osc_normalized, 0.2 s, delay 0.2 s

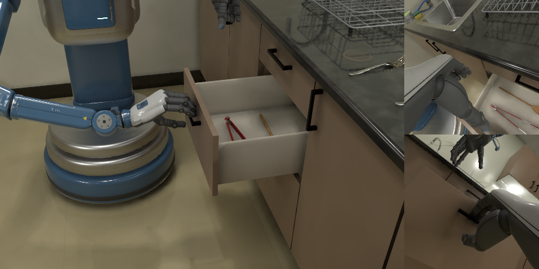R 531 286 122, -3 84 -54, -2 53 84, 42, tips 21 34 177, 30 98 178, 6 98 178, -18 99 173, -39 103 155. L 387 474 398, 26 6 -96, 82 -54 19, 136, tips 21 15 175, 30 -148 177, 6 -149 178, -18 -150 173, -40 -147 146. Camera 1848 60 933, -81 18 -55, 22 98 -1

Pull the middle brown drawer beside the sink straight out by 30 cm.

[0.003, 0.002, 0.006, 0.000, 0.000, 0.000, 0.35, 0.000, -0.012, 0.000, -0.002, 0.015, -0.004, 0.000, 0.011, 0.000, 0.006, 0.010, 0.001, 0.000, 0.007, 0.000, 0.000, 0.000, 0.000, 0.000, 0.000, 0.000, -1.00, 0.000, 0.000, 0.000, 0.000, 0.000, 0.000, 0.000, 0.000, 0.000, 0.000, 0.000, 0.000, 0.000, 0.000, 0.000]
